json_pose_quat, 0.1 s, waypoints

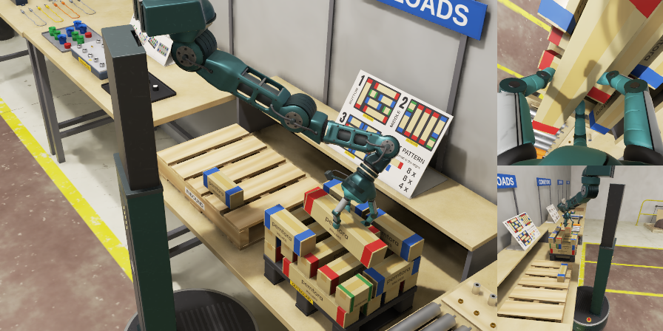R 423 -364 353, -12 8 -99, 95 29 -9, 65, tips 0 -51 153, 31 18 151, -31 18 151. Base. Camera -315 -1627 1520, 27 78 -56, 95 -33 -1
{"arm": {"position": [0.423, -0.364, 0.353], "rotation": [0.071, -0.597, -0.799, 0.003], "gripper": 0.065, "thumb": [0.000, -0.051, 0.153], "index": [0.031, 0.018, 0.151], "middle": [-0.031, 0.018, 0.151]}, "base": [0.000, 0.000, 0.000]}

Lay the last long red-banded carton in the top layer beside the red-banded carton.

{"arm": {"position": [0.425, -0.364, 0.348], "rotation": [0.067, -0.594, -0.802, 0.003], "gripper": 0.050, "thumb": [0.000, -0.028, 0.148], "index": [0.017, 0.009, 0.146], "middle": [-0.017, 0.010, 0.146]}, "base": [0.000, 0.000, -0.001]}
